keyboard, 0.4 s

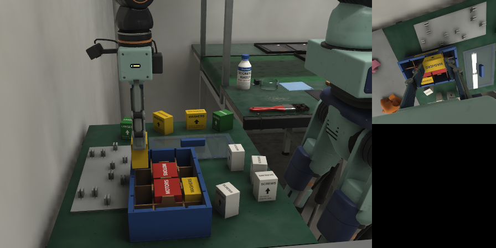R -97 302 673, -1 100 0, -11 0 99, 61. Camera 1217, 0 39 92, 100 0 0

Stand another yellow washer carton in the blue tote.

> d2 f10 w5 x9
